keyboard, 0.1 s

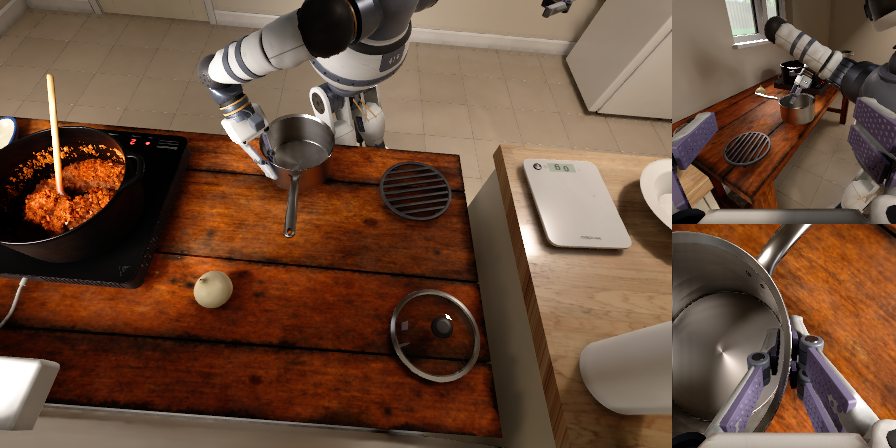R -118 640 514, 43 82 -38, -73 7 -68, 7. L 422 375 790, -87 7 -49, -48 7 87, 120. Camera 696, 4 87 50, 100 -5 0

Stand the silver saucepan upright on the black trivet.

R> r1 x7
